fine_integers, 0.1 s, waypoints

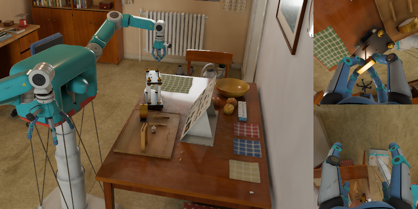R 359 -482 1209, -1 0 -100, -76 65 1, 126, tips 0 -73 123, 72 0 123, 0 72 123, -72 0 123. L 298 664 1078, -2 0 -100, 48 -88 -1, 43, tips 0 28 123, 11 0 119, 0 -28 123, -11 0 119. Base. Camera 1064 -1227 1847, -33 81 -48, 92 39 2
35948,-48243,120903,13174,-28460,-76,12610,0,-7257,12321,7238,0,12328,0,7238,12328,-7238,0,12328,29836,66355,107845,-30391,-7772,285,4262,0,2821,12285,1127,0,11883,0,-2780,12250,-1129,0,11914,0,0,0

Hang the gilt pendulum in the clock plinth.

36013,-48274,120917,13172,-28455,-80,12610,0,-7253,12323,7235,0,12329,0,7235,12329,-7235,0,12329,29892,66357,107326,-30444,-7800,122,2758,0,1534,11798,42,100,11230,0,-1067,11642,-191,0,11422,9,5,8
